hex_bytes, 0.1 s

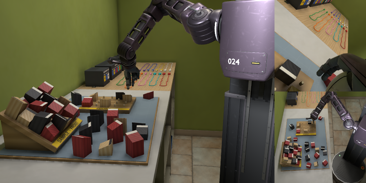R -43 290 1221, -1 100 0, 21 0 98, 51, tips 13 7 104, 19 71 105, 5 71 105, -8 34 55, -18 33 49. Base. Camera 393, -1 25 97, 100 2 0

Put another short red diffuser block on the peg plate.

7729197FE7FD7F29195D78008008008008008008008008008008008007FD80480D800800800
